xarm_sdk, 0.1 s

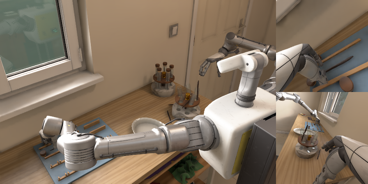R 559 -366 1025, -24 28 -93, 35 92 18, 104, tips 9 -10 133, 25 112 135, 6 113 135, -11 113 131. L 613 646 879, 0 0 -100, -98 -21 0, 4, tips 17 -36 122, 18 -66 124, 7 -47 80, -11 -44 71. Base. Camera -424 741 1799, 73 -42 -54, -51 -86 -1
right.set_servo_cartesian([559.2, -365.7, 1025.5, 168.9, -18.7, 162.9])
right.set_gripper_position(850)
right.move_thumb(8.8, -10.0, 133.1)
right.move_index(24.9, 112.3, 134.9)
right.move_middle(6.5, 112.7, 135.3)
right.move_ring(-11.3, 113.1, 131.3)
left.set_servo_cartesian([612.5, 645.7, 878.6, 179.8, -0.1, -77.9])
left.set_gripper_position(33)
left.move_thumb(17.4, -36.3, 121.9)
left.move_index(18.3, -66.0, 124.2)
left.move_middle(7.0, -47.1, 80.1)
left.move_ring(-10.5, -43.8, 71.0)
base.move(0.0, 0.0, 0.0)

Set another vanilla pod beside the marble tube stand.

right.set_servo_cartesian([559.5, -365.5, 1025.4, 168.8, -18.8, 162.9])
right.move_thumb(8.8, -9.9, 133.1)
right.move_index(24.9, 112.2, 134.9)
right.move_middle(6.5, 112.7, 135.4)
right.move_ring(-11.4, 113.0, 131.4)
left.set_servo_cartesian([612.6, 645.9, 860.5, 179.7, -0.2, -77.4])
left.set_gripper_position(31)
left.move_thumb(17.2, -36.2, 121.9)
left.move_index(18.1, -65.6, 124.0)
left.move_middle(6.8, -47.3, 79.8)
left.move_ring(-10.5, -43.8, 71.1)
base.move(-0.1, 0.0, 0.0)
